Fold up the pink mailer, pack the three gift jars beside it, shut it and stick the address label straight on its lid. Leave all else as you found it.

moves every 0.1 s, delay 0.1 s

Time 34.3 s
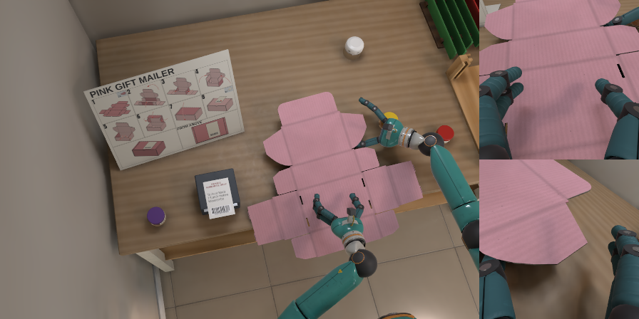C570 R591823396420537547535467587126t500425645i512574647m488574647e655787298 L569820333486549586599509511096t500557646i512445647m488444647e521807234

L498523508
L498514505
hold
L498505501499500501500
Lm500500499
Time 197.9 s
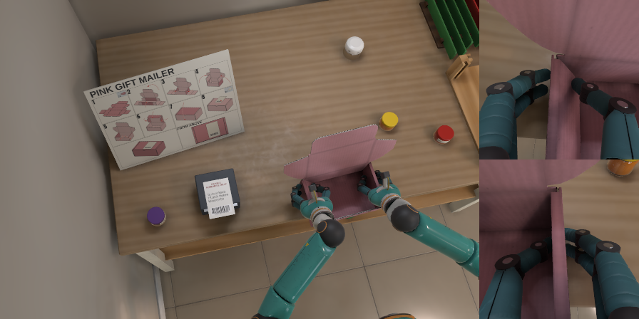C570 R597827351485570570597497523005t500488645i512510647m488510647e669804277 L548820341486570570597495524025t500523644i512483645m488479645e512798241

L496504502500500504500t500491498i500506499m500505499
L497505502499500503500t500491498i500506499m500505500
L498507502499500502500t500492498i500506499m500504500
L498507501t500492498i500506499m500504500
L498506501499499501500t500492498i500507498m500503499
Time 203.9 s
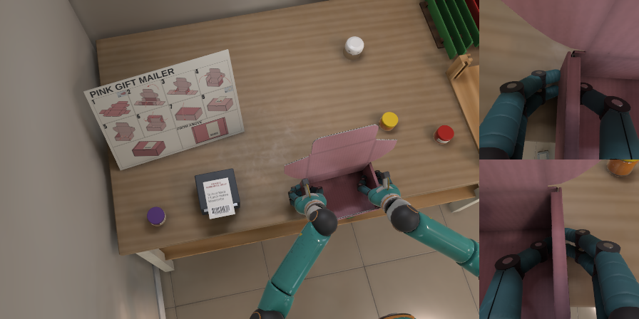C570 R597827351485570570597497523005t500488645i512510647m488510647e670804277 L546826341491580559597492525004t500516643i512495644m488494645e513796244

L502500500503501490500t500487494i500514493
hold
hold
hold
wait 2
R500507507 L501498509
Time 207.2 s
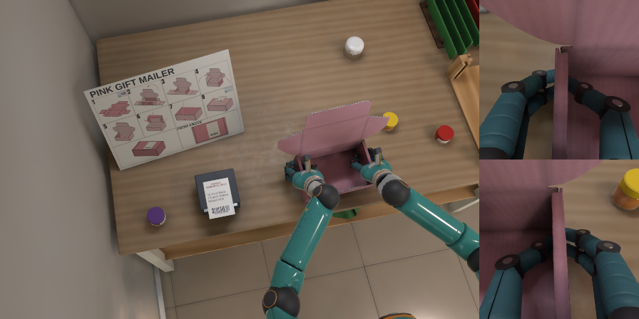C570 R593826370485568571597497523005t500488645i512510647m488510647e661799286 L542825360477575562597511522004t500517643i512495646m488497645e521784257

L500508500507500505500
L500510500507501504500
L499514500505501502500
L499516500504500502500t500482492i500516492m500514493
L499517500
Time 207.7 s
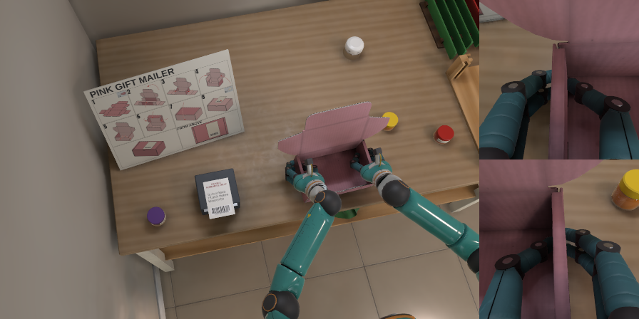C570 R593826370485568572597497523005t500488645i512511647m488510647e661799285 L542825360475569568597514522004t500517643i512495646m488497644e521787255

L498517500505500502500
L498517500
L498517500
hold
hold
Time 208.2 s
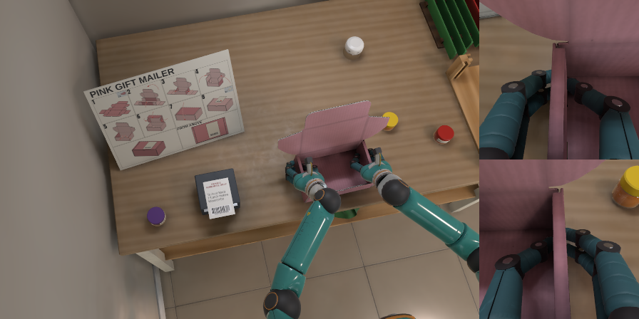C570 R593826370486570570597497523005t500489645i512511647m488510647e661799286 L542826361475571566597514521004t500516643i512494646m488497644e522786256

R500501502500500500500
Rt500509497i500490496
hold
R499500501
R500501501500500500500
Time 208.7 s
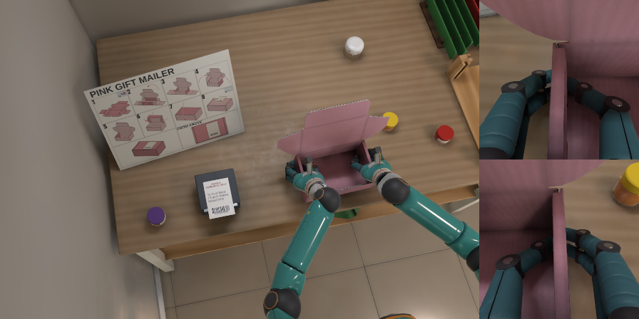C570 R593827369486571569597497522005t500489645i512511647m488510647e661799286 L542827361475572565597514521004t500516643i512494646m488497645e522786256

hold
hold
hold
Ri500491496 Lt500483492i500515491m500513493
R499501502503500501500t500504498i500496498m500496498 L497514499t500492497i500508496m500507497
R498501502505499501500t500499500i500501500m500501500 Lt500501500i500500501m500500501
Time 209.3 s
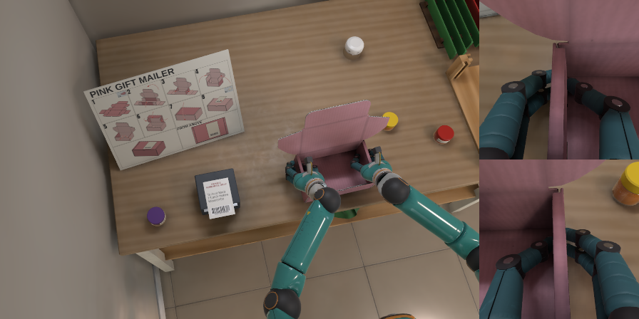C570 R593827369487571569597497522005t500489645i512511647m488510647e660799286 L542827361475572565597514521004t500516643i512494646m488497645e522786256

R498501501505499501500t500498500i500502500m500502500 L497513499t500502500i500499500m500499500
Rt500497500i500502500m500502500 Lt500503500i500497500m500497500
R499502501t500496500i500503500m500503500 L497513499t500503500i500497499m500497499
Rt500492500i500509499m500508499 L498512497t500510501i500486500m500485500
Rt500484500i500516499m500516499 L498511497t500518501i500479500m500475501
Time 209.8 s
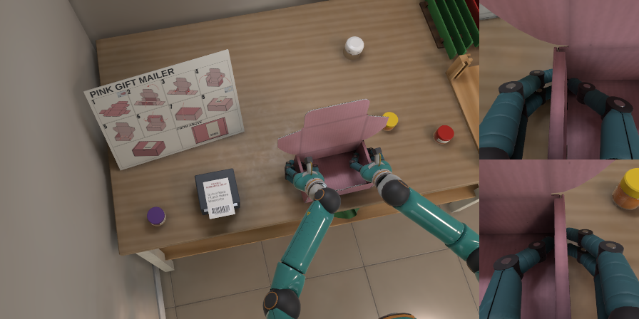C570 R593826370485568571597497523011t500486645i512514648m488514647e661800286 L542826361475570567597514521010t500520644i512491646m488494645e522786255

Rt500482500i500518499m500518500 L498511498t500516501i500478500
R501502500i500513500 L498510497t500510501i500485500m500484501
R501499500 L498508496t500506501
R501488497500500500500i500502500m500503500 L500499491506499499500t500504501
R501474494499500501500 L503488486507499496500
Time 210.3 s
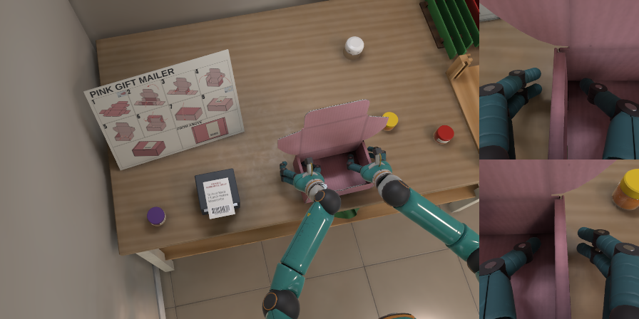C570 R593826370485568572597497523049t500466646i512532647m488532647e661800285 L542826361475569567597514522051t500536645i512468646m488469646e521787255

R504464491499500502500e507491506 L504478485508500495500
R508463487499500503500e511491505 L504475484506500494500t500497500
R518465482498500504500e518494500 L501475479503500494500t500495500
R527467476497500504500e525496496 L498474474502500494500
R531466474497500504500e528495495 L493472470501500494500
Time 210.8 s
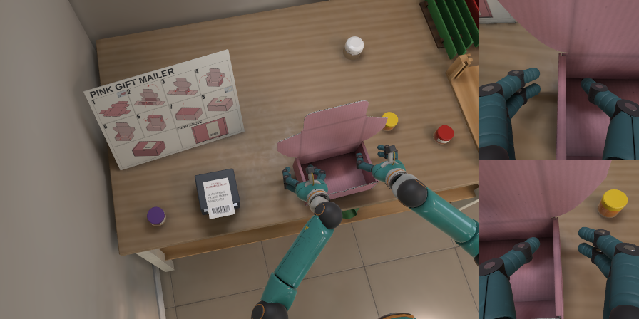C570 R597808363482569570597502523050t500466646i512533647m488533647e667797287 L543815352481566573597502523052t500537646i512467646m488468646e514793248

R529470475497500504500e525495494 L490473467500500495500
R518482484 L488472466500501496500
R506495494 L489474468500501496500e480500487
L493486480
R500502501
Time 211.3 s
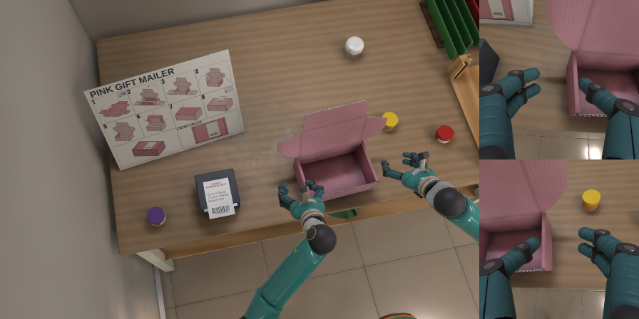C570 R608794353478569568597508523050t500466646i512533647m488533647e677794285 L538798335488566574597492522050t500534646i512467646m488467646e503795240

hold
hold
hold
hold
R500503500
L500502499
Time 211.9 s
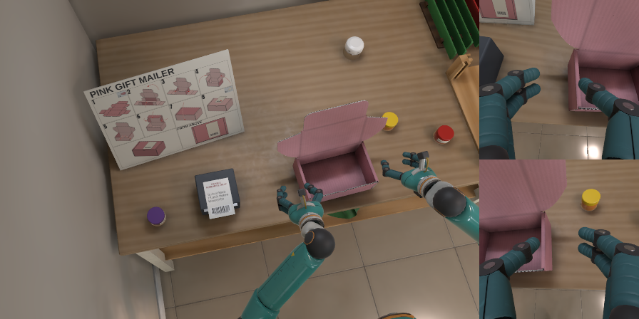C570 R608794354478570568597508523050t500466646i512533647m488533647e676794285 L537797333489566574597492522050t500534646i512467646m488467646e502795239

hold
hold
hold
L478501495498493499500t500508500i500492500m500491500
L457500489496487499500t500510500i500490500m500490500
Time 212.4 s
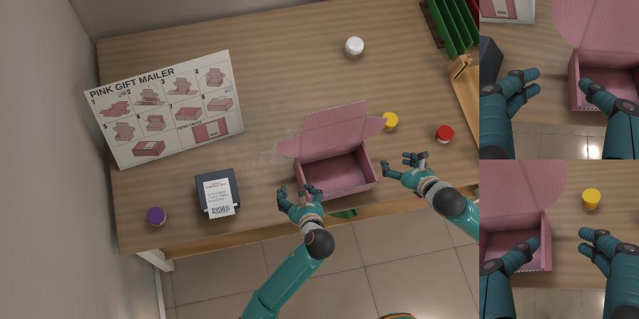C570 R608795354478570568597508523050t500466646i512533647m488533647e677795285 L537798333488567574597492523050t500534646i512467646m488467646e501795239

R499501500 L449500486496485499500m500491500e483498489
L450500486496486499500e483496489
L449500486496485498500e484496489
L450499487496485499500e486496491
L450500487496485499500e486496492
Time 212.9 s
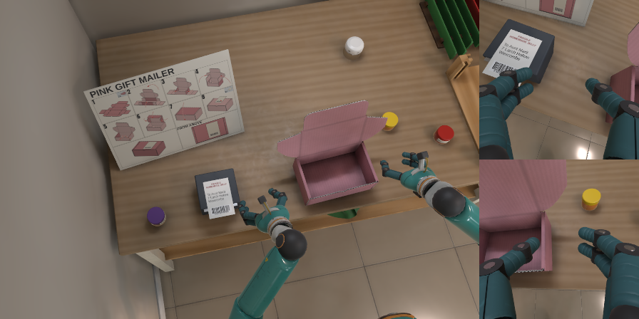C570 R608795354478570568597508523050t500466646i512533647m488533647e676795285 L508797326471572563586492550069t500544646i512458646m488458646e494794234

L449500487496485499500e486495492
L449502488496485499500e487494493
L449503489497485499500e488493493
L449507490497485499500e490494494
L449510492496485499500e492493497
